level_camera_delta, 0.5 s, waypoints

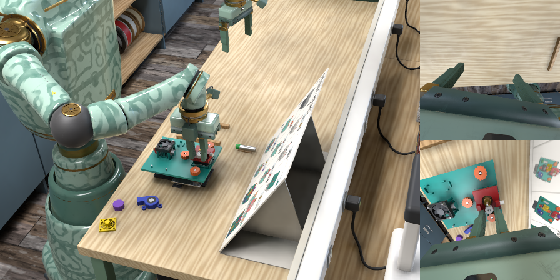R -90 955 1176, 0 100 0, 94 0 -34, 20. L 26 904 1659, 1 100 0, -60 0 -80, 110. Base. Camera 1055, -4 61 79, 100 6 0

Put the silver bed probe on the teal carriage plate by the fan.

R503473502500501499500 L500500500501499500500 B500500500
